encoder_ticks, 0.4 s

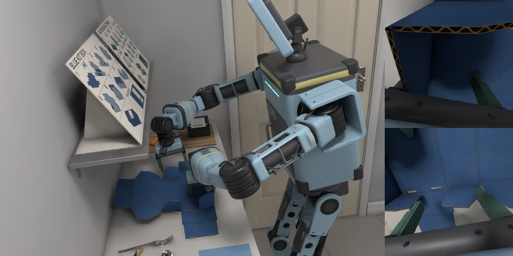R joints 77 20 -75 73 74 -96 -40, 501 -121 940, -12 0 -99, 99 1 -12, 97. L joints 82 25 -101 98 -102 55 -15, 401 10 887, 1 -35 -94, 100 0 1, 83. Torso joints 516. Base. Camera 456 1231 1759, -4 -90 -43, -99 9 -11
2922,2278,1195,2882,2894,959,1591,97,2980,2329,904,3165,885,2679,1874,83,516,0,0,2048

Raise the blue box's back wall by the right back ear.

2916,2320,1209,2999,2910,927,1661,96,2970,2319,903,3135,916,2684,1845,84,515,0,0,2048
